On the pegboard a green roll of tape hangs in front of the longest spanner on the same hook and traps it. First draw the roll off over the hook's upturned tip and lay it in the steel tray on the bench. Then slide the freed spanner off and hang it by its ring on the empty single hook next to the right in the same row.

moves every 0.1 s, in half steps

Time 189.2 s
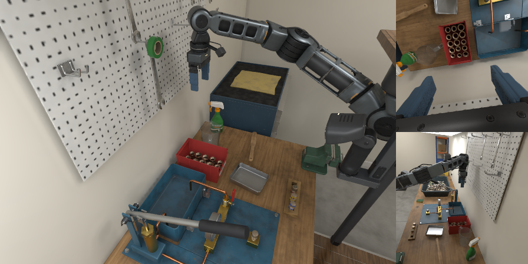C538 R502598448500600500460500408094e588564456

R502496500
R499492494502500504500
R497484486505500510500
R492470477508500517500
R485458469510500525500
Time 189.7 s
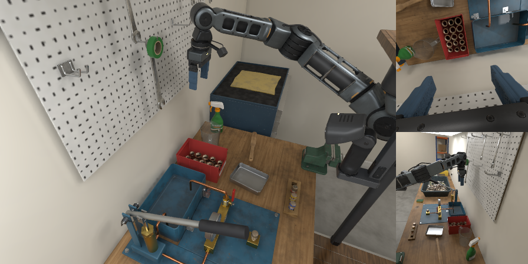C538 R500594444490599504460500408094e590562457

R483452461513500531500
R480448456513500533500e513492507
R480444456515500533500e501510508
R478444456515500535500e495516507
R478442456515500535500e492516501
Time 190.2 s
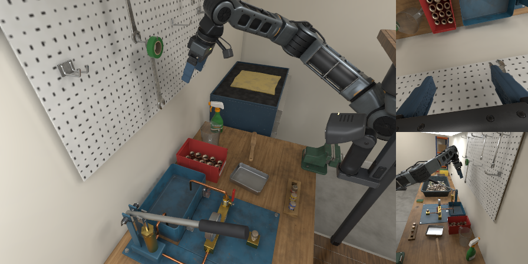C538 R494580433461590517460500409094e593560459

R480444456515500535500e490514497
R480444456515500535500e487510493
R480442456515500535500e485508491
R480442456515500533500e483510487
R482440455515500535500e478510484
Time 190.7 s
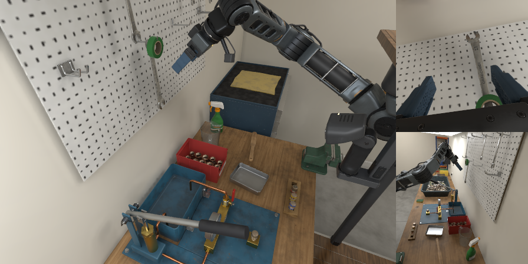C538 R488566421435570529459500409094e589563456

R484442455513500533500e484502483
R484444457513500531500e480508482
R489454467512500525500e480512484
R492468475508500519500
R497480488505500512500
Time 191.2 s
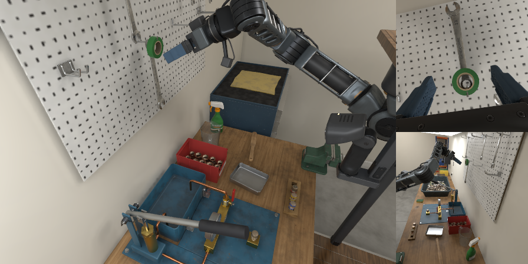C538 R484554412421550535459499409094e585565452

R502490496
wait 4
R504496500
R506494499
hold
hold
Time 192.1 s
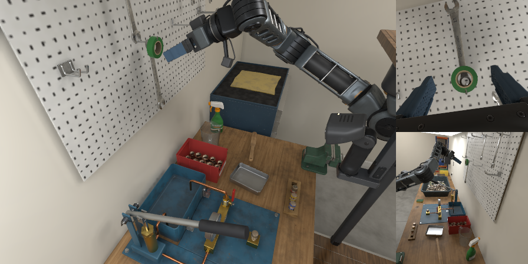C538 R484554412420549535459500409094e585564452

R502498502500500502486
R496496504503500506500
R489496507505500514500
R479496510510500521500
R473496514513500529500
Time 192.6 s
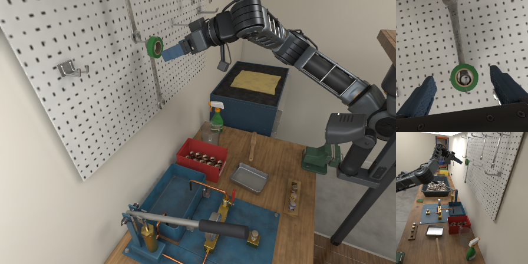C538 R481554414416540537459500409087e585566454

R469494515513500533500
R469494517515500533500e503520516
R463494517515500531500
R459494518512498527500
R465494515508498519500
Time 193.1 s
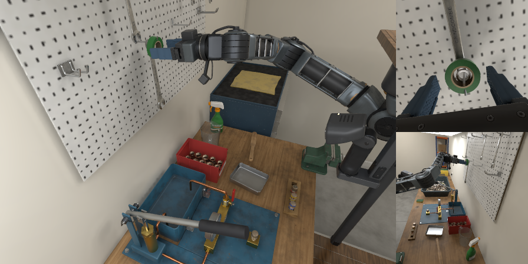C538 R471553419409511540459500409080e584573457

R475492512505500512500
R489496507
hold
R504496500
hold
hold
